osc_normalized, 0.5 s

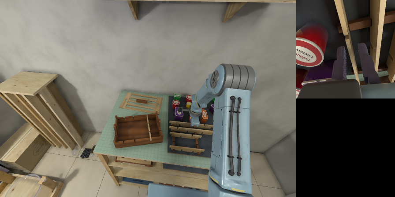R 569 -20 57, 0 -1 -100, -100 0 0, 20. Camera 22 196 740, 73 10 -68, 13 -99 0

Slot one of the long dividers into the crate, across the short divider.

[-0.025, -0.004, -0.046, 0.000, 0.000, 0.000, 0.44]
